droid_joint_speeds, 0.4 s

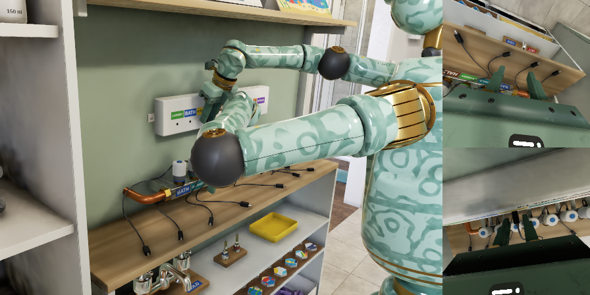R joints 113 -20 -106 35 -112 88 -150, 638 109 263, 43 0 -90, 1 -100 0, 27. L joints 76 59 -72 125 -151 110 35, 458 254 141, 26 3 -97, -12 99 0, 47. Torso joints 288. Base. Camera -116 923 515, 62 -73 -30, -75 -66 5

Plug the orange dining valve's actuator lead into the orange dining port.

[0.27, 0.36, 0.11, 1.06, -0.13, 0.13, 0.62, 0.76, 0.00, 0.00, 0.00, 0.00, 0.00, 0.00, 0.00, 0.57, 0.001, 0.000, 0.000, 0.000]
